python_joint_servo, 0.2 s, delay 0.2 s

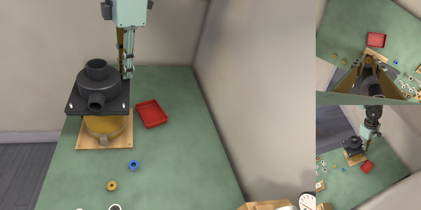R joints 37 51 74 0 58 32, 780 -557 227, -2 2 -100, -93 -36 1, 26. Torso joints 166. Camera 250 -584 581, 70 -13 -70, -10 -99 9
arm.servo_j([0.640, 0.883, 1.284, 0.005, 1.009, 0.558])
arm.gripper.move(0.026)
torso.move(0.166)

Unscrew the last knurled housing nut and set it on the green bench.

arm.servo_j([0.641, 0.884, 1.281, 0.006, 1.014, -0.115])
arm.gripper.move(0.000)
